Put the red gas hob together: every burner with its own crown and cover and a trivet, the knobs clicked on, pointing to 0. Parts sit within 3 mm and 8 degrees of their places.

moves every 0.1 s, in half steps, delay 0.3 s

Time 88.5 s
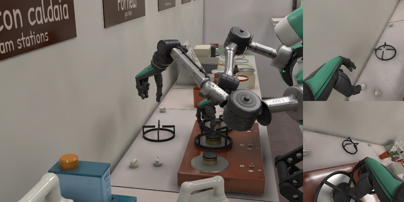C517 R548633588500600500449501586034t514512624i515579625m506545563r490543556l478542551e589558642 L495598573500600500573500431051t515486625i524420626m506420626r490460566l479461560e560587498

R500502500
hold
hold
hold
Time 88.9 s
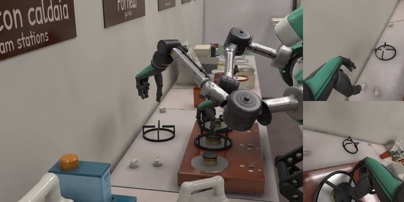C517 R548634588500600499449501586034t515512624i515579625m506545563r490543556l478542551e589559642 L495598573500600500573500431051t515486625i524420626m506420626r490460566l479461560e560587498

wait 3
R500502500502500500500t501512499i501488499
R500500500t500501500i500499500
R500498500500500500500t500499500i500501500
R500494500t500499500i500502500
R500480502t500498500i500502500
R495466506500498500500t500498500i500502500
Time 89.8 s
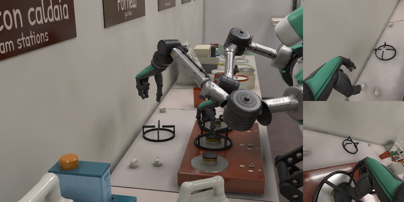C517 R548634588500600500449500586037t515511624i515580625m506545563r490543556l478542551e589559641 L495598573500600500573500431051t515486625i524420626m506420626r490460566l479461560e560587498

R472466528500486500500t500493500i500507500m500499504r500498503l501498502
R446476553500474500500t500495500m500498507r500499503l500499503
R431492568500466500500m500498508r500498507l501498506
R428506572500462502500t501500500m500500506r500499504
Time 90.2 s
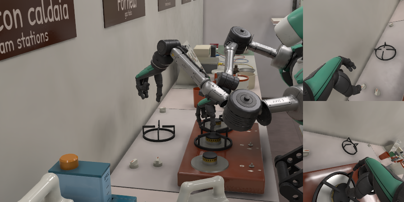C517 R547629589500600500447500585040t514509624i515582625m506545563r490543556l478542551e590556644 L495598573500600500573500431051t515486625i524420626m506420626r490460566l479461560e560587498

R434512574500462502500m500501504l500500503
R440514571500462502500m500501503r500500502l500500502
R446514571500460502500l500500502
R451512568500460502500r500500502
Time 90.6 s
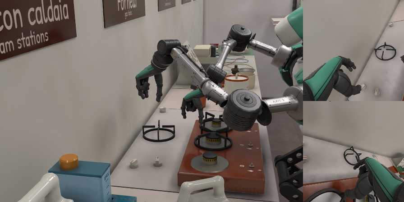C517 R530629606501600500425500567046t515505624i515588625m506543572r490541562l479539557e594558658 L495598573500600500573500431051t515486625i524420626m506420626r490460566l479461560e560587498

R459514568500462500500r500500502
R465514565498462500500
R471512563498462502500
R479514560500462502500r500499501
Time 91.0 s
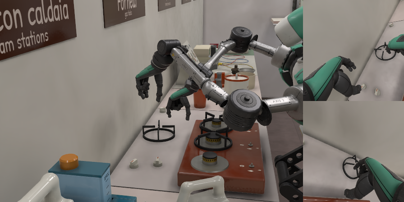C517 R521631619501600501411500545046t515505624i515588625m506544574r490541564l478539559e600562670 L495598573500600500573500431051t515486625i524420626m506420626r490460566l479461560e560587498

R483522558500464502500
R486528551500468502500
R493536535500478500500
R497538514500490500500e502514506
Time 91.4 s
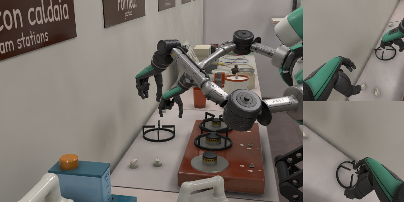C517 R515635632501600500402501518046t515505624i515588625m506544574r490540566l478539559e606567679 L495598573500600500573500431051t515486625i524420626m506420626r490460566l479461560e560587498

R500524504e500502500
hold
R502498498
hold
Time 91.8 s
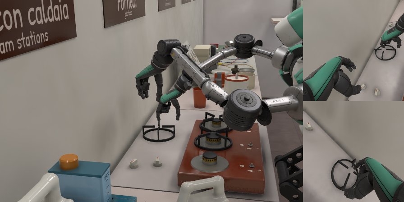C517 R513643638501600500400501505046t515505624i515588625m506544574r490540566l478539559e607570681 L495598573500600500573500431051t515486625i524420626m506420626r490460566l479461560e560587498

R500500500
hold
hold
R500498500500498500500
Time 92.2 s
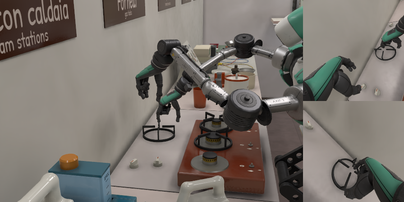C517 R513643638500600500400500505046t515505624i515588625m506544574r490540566l478539559e607570681 L495598573500600500573500431051t515486625i524420626m506420626r490460566l479461560e560587498

hold
hold
R502506500
R502512500
R502522502
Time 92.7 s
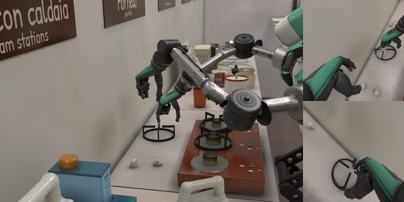C517 R513643638500600500400500504046t515505624i515588625m506544574r490540566l478539559e607570681 L495598573500600500573500431051t515486625i524420626m506420626r490460566l479461560e560587498

R502528502
R502526502
R500516500
R500506500
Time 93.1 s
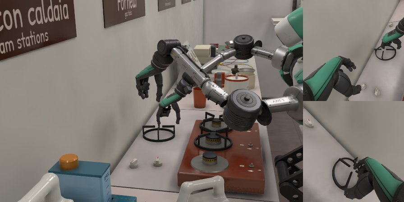C517 R513647639501600500400500504046t515505624i515588625m506544574r490540566l478539559e606572681 L495598573500600500573500431051t515486625i524420626m506420626r490460566l479461560e560587498

hold
R502500500
hold
Rt500503500i500498500
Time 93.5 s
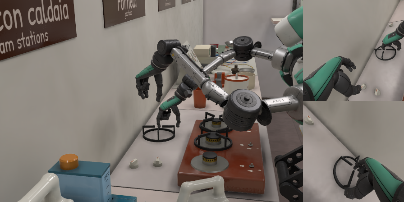C517 R513649639500600500400500504046t515505624i515588625m506544574r490540566l478539559e606573681 L495598573500600500573500431051t515486625i524420626m506420626r490460566l479461560e560587498

Rt500505500i500496500
Ri500495500
Rt500505500i500495500
Rt500504500i500495500
Rt500504500i500495500
Rt500503500i500499500
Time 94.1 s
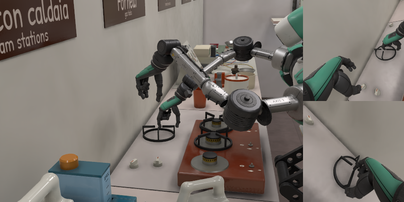C517 R513649639500600500400500504039t515510624i515583625m506544574r490540566l478539559e606573681 L495598573500600500573500431051t515486625i524420626m506420626r490460566l479461560e560587498

Rt500507500i501493500m500500499r500500499
Rt501515498i502484498m500500497r500500497l501500498
Rt501523497i502476496
Rm500500497r500500497l501500497
Rt501524496i502475495m500500497r500500497
Rm500500497l500500498
Rm500500497r500500497l500500498
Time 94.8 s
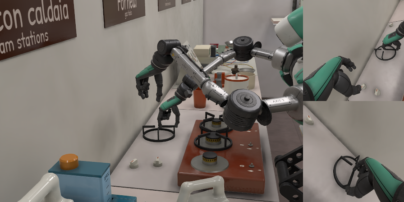C517 R513649639500600500400500504033t515513624i515580625m506544571r490540563l479540557e606573681 L495598573500600500573500431051t515486625i524420626m506420626r490460566l479461560e560587498

hold
R500498500m500500497r500501497l500501498
R500490500
R500476500m500500497r500501498l500501498
R500454496
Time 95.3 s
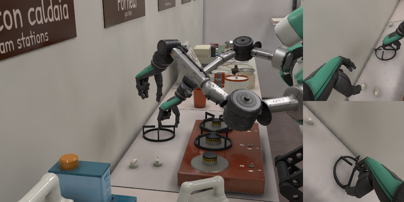C517 R513649639501600500400501504033t515513624i515580625m506544567r490540559l479540554e606573681 L495598573500600500573500431051t515486625i524420626m506420626r490460566l479461560e560587498

R501434490500498502500m500501498r500501498l500501498
R504416476500494502500
R507408461500492502500
R511422437500488500500r499502499
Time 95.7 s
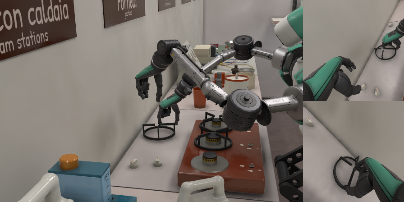C517 R513643638501600500400501504033t515513624i515580625m506544564r490541558l478541552e607570681 L495598573500600500573500431051t515486625i524420626m506420626r490460566l479461560e560587498

R515444416500486500500e488470475
R518462404500482500500e479474468
R522474398500480500500e479478468
R526480398498482500500
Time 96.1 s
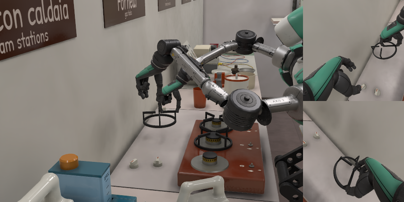C517 R515627628500600500400501497034t515513624i515580625m506545563r490542556l478542551e606563678 L495597573500600500573500431051t515486625i524420626m506420626r490460566l479461560e560587498

R530478399498482502500
R536484401500482502500
R538482401500482502500
R540480402498482500500
